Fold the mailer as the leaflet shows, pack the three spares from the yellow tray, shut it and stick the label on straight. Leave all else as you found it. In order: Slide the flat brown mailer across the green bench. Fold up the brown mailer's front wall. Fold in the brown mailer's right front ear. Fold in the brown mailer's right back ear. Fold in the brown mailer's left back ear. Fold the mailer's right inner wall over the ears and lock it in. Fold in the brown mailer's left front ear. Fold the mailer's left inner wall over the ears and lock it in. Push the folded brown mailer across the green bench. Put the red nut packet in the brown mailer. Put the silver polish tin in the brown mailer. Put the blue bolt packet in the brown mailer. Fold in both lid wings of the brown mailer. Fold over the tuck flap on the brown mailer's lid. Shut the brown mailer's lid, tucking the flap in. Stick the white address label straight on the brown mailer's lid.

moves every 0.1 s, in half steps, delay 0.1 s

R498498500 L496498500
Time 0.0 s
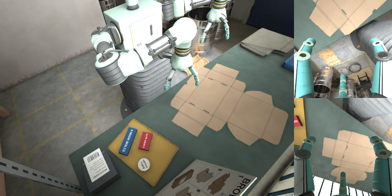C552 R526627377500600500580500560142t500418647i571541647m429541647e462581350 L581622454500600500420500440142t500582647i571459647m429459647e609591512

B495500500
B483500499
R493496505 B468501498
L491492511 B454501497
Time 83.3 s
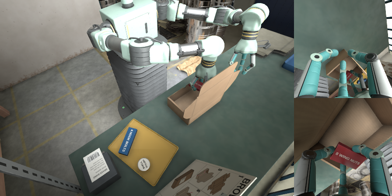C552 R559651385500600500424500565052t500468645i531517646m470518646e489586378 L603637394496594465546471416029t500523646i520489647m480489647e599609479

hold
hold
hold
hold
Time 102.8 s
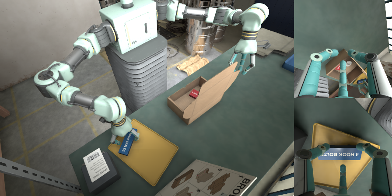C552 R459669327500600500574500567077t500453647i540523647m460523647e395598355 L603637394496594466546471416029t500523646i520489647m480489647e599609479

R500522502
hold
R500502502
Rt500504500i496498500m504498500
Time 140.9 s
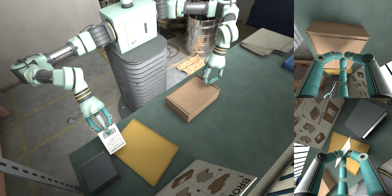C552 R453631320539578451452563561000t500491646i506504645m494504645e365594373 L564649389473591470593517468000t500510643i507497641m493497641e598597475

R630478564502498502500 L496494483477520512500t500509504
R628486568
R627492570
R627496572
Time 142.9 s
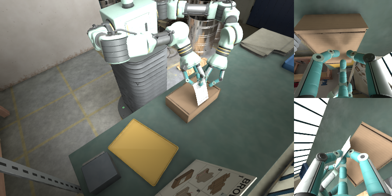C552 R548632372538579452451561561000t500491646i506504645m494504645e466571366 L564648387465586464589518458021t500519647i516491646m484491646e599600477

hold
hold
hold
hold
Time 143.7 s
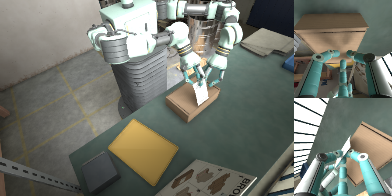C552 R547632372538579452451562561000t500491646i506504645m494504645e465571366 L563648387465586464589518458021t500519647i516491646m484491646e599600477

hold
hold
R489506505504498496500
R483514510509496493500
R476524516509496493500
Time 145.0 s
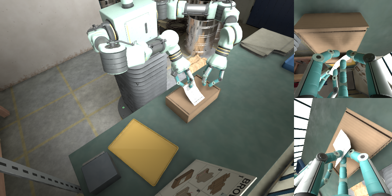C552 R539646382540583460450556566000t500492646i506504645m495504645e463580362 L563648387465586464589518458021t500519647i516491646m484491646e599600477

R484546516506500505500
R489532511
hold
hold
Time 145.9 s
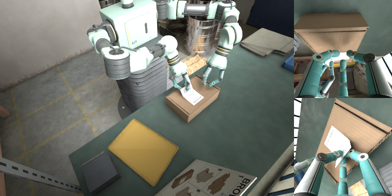C552 R537652384538584462448553567000t500492646i506504645m495504645e464584361 L563648387465586464589518458021t500519647i516491646m484491646e598600476

L420506437500502500500
L415510433
L424518442
R498498502 L437524453500500500500
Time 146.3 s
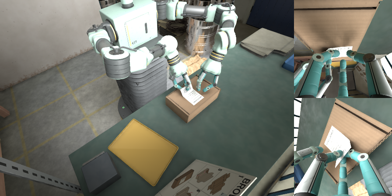C552 R537652384538584462448553567000t500492646i506504645m495504645e464584361 L551649377465587464589519458021t500519647i516491646m484491646e593601464

R498500502 L459526472
L477526486
L492524495
R498500502t500506497i494496496m506496496 L496520500
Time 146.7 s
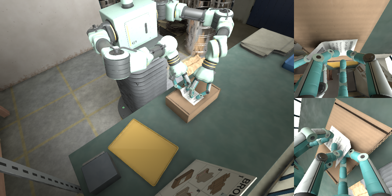C552 R537652384538584462448553567000t500491646i506504645m495504645e465585361 L545654372465587464589519458021t500519647i515491646m484491646e590604459

R498502502t500502499i498499499m502499499 L498514502
R498506500t500499500i501500500m499500500
Rt500498500i502501500m498501500 Lt500502501i503500502
Rt500497500i503501500m497502500 Li504500502
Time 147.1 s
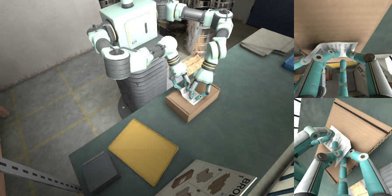C552 R537653384538584462448554567001t500490646i508505645m494504645e465585361 L545655372465586463589518458019t500517645i514490645m484491646e590605459

Rt500496500i504502500m496502500 Lt500503502
Rt500492500i506503501m490505501 Li505500502
Ri506503501m488506502 Li506500502
Ri505503501m486506502 Lt500504502i506500502
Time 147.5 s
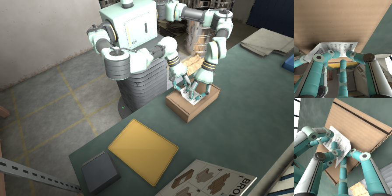C552 R537654384538584462448553567011t500484646i512507646m492507644e464586361 L545655372465586463589518458019t500517646i514490646m484491646e590605459

R498498504502498500500m486505503 Li507500503
R493496507506498505500m486504503 Lt500505502
R486496515511498507500m486503503 Lt500505503i508500503
R479494524517500512500m487502503
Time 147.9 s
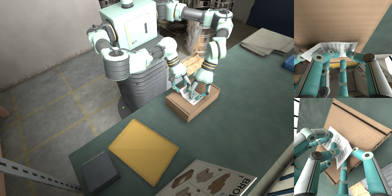C552 R536654384537585463447552568021t500481646i516509646m486511645e464586360 L545655372465586463589518458019t500517646i514491646m484491646e590604459

R470492533521500514500m488502503 Lt500506503i509500503
R461488528520500516500m500499501 L498504502
R452484515518500516500t500496500i504502500m503500499 L498496504t500507503i510500504
R444476496515500512500m505499499 L496482504t500507503
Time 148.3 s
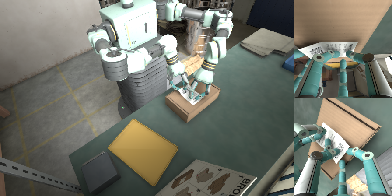C552 R531653389530591473444540572027t500481646i516510646m475512648e461585359 L545654372465586464589518458019t500517646i515491646m484491646e590604459

R434468479509500509500 L491472509t500507502i510499503
R418460459503502506500 L481476524i508499502
R403454446497502508500m501500500 L470486539t500497498i500499499
R394454437493502507500 L463498548t500495498i494500498
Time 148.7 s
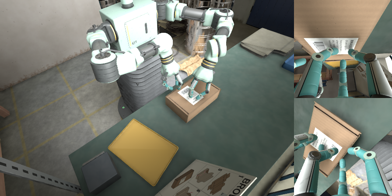C552 R520648385525594477442533574030t500477646i520511647m479511647e448581356 L544651374465587464589519458030t500524649i524491649m484491646e591602460

R400458437491502507500e391464488 L463506546
R430470456e420474494 L472514533i495500498
L484518520i497500499
L495522510
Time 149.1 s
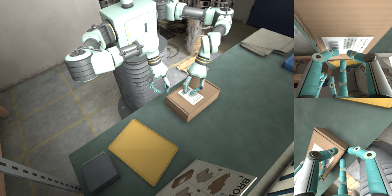C552 R505642375522594473442534574030t500477646i520512647m480511647e433577354 L538653380465587464589518458023t500520647i518490647m484491646e593604463

L500520504
L500514502
hold
Li502501501
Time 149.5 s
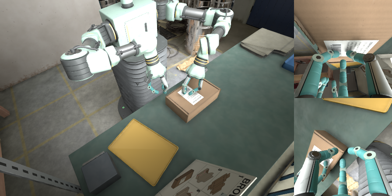C552 R505642375521594473442534574030t500477646i520512647m480511647e433576354 L538655380465586463589518458020t500518646i515489646m484491646e593605463

hold
Li503502501
Lt500502501
Li504502501
R496496498t500494500i505503500m496503500 L498504504
R487488489t500486500i512507500m489507500 L501482506t500503502i505502502
R474478477t500486500i512507500m488507500 L509460513t500509502i510500502m495497501
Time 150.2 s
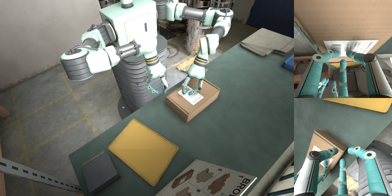C552 R504642375521594473442534574034t500475646i522513647m478512647e432576354 L538655380465586463589518458020t500518646i515490646m484491646e593605463

R467470470i509505500 L537444530t500519501i519493501m488493500
R461466468 L563440551t500518499i517490499m484491500
R461466468 L585448569t500512499i510491499
R465468470 L596454579t500504499
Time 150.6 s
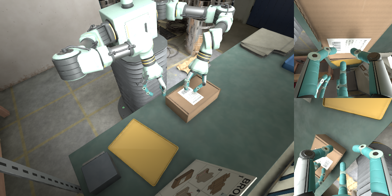C552 R499638369521594473442534574059t500463646i532519647m468519647e423575354 L545647385465587464589518458053t500536647i532484647m472484647e597600472

R476478479 L600460579m497498500
L600462581
L600462579
L595464574
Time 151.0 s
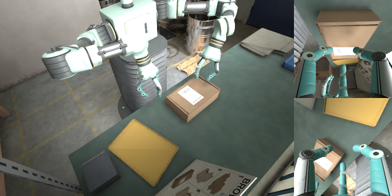C552 R496634366521594473442534574059t500463646i532519647m467519647e418574355 L561641398465586464589519458059t500538646i533481647m467482646e602597489

L565474553
L533484530
hold
hold
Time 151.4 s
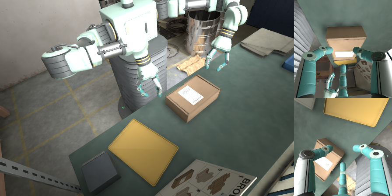C552 R496634366521594473442534574059t500463646i532519647m467519647e418574355 L572637407465586464589519458060t500538646i533481647m467481646e603596497

hold
hold
hold
hold
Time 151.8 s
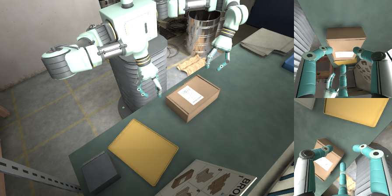C552 R496634366521594473442534574059t500463646i532519647m467519647e419574355 L572637407465586464589519458060t500538646i533481647m467481646e603596497

hold
hold
hold
hold
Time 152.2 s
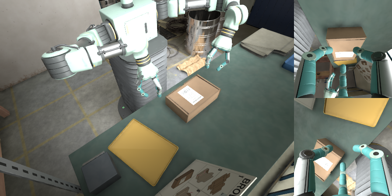C552 R496634366521594473442534574059t500463646i532519647m467519647e419574355 L572637407465586464589519458060t500538646i533481647m467481646e603596497

hold
hold
hold
hold
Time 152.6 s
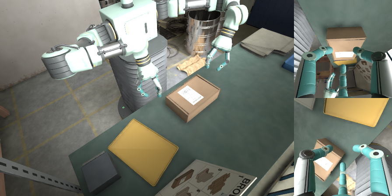C552 R496634366521594473442534574059t500463646i532519647m467519647e419574355 L572637407465586464589519458060t500538646i533481647m467481646e603596497

done
